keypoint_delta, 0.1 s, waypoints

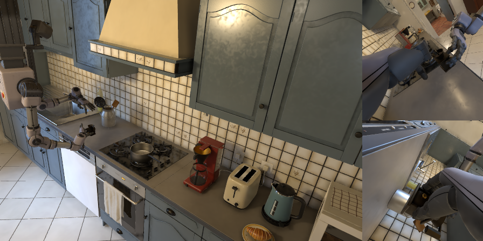R -695 1023 1861, 51 18 84, -86 0 51, 42, tips 16 29 128, 24 87 128, 5 86 130, -20 144 97, -45 124 84. L -793 920 2035, 23 96 -18, -76 29 59, 5, tips 54 -91 67, 22 -67 125, 5 -153 102, -20 -144 98, -44 -122 85. Base. Camera 2036, 4 41 91, 100 -9 0

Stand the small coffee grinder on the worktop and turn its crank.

R501573524489500507516500492t504530491i499485500m500487498r500500500l500501499 L572547439497500502504498497t499500500i500501500m500501501r500500500l500500500 B500500500
